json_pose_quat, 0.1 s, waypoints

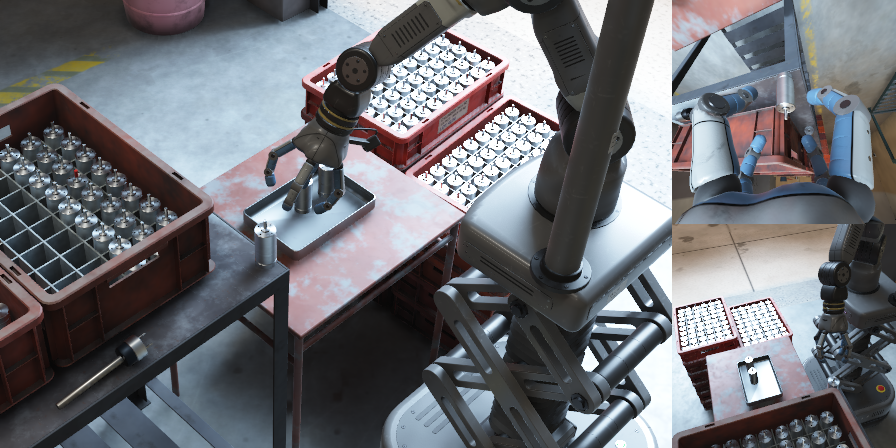R 304 334 898, 14 43 -89, -46 83 33, 72, tips 0 -45 123, 41 0 123, 0 41 123, -41 0 123. Camera -577 1216 2047, 48 -53 -70, -71 -70 4
{"arm": {"position": [0.304, 0.334, 0.898], "rotation": [0.119, -0.217, 0.948, 0.199], "gripper": 0.072, "thumb": [0.000, -0.045, 0.123], "index": [0.041, 0.000, 0.123], "middle": [0.000, 0.041, 0.123], "ring": [-0.041, 0.000, 0.123]}}

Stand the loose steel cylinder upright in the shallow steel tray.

{"arm": {"position": [0.308, 0.342, 0.893], "rotation": [0.129, -0.229, 0.941, 0.212], "gripper": 0.074, "thumb": [0.000, -0.044, 0.123], "index": [0.044, 0.000, 0.123], "middle": [0.000, 0.044, 0.123], "ring": [-0.044, 0.000, 0.123]}}
